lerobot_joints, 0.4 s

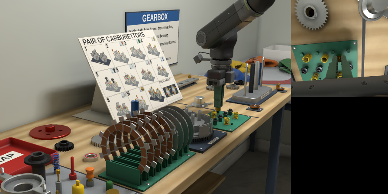R joints 60 56 68 0 57 -19, 305 -555 41, 0 0 -100, -65 -76 0, 8. Torso joints 499. Base. Camera 713 662 394, -13 -96 -26, -99 13 1
{"j1.pos": 59.9, "j2.pos": 55.9, "j3.pos": 67.6, "j4.pos": 0.1, "j5.pos": 56.5, "j6.pos": -19.1, "grip.pos": 7, "t1.pos": 498.9, "forward.pos": 0.0, "left.pos": 0.0, "turn_left.pos": 0.0}

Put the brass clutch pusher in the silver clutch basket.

{"j1.pos": 53.8, "j2.pos": 47.8, "j3.pos": 70.2, "j4.pos": 0.1, "j5.pos": 62.1, "j6.pos": -13.0, "grip.pos": 0, "t1.pos": 498.9, "forward.pos": 0.0, "left.pos": 0.0, "turn_left.pos": 0.0}
